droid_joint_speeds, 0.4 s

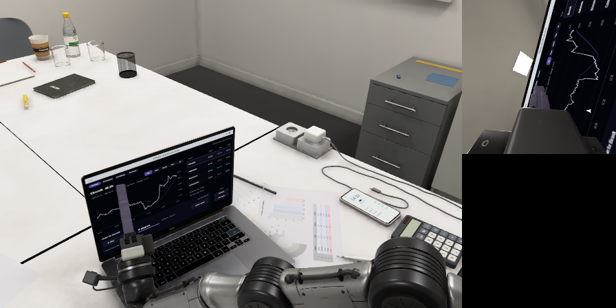R joints 23 75 37 21 35 -93 57, 584 -402 198, 25 -73 63, 21 -60 -77, 0. Camera 371 247 694, -1 -85 -53, -100 0 1

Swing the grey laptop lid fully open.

[0.00, 0.03, -0.05, 0.04, 0.14, 0.30, 0.04, 1.00]
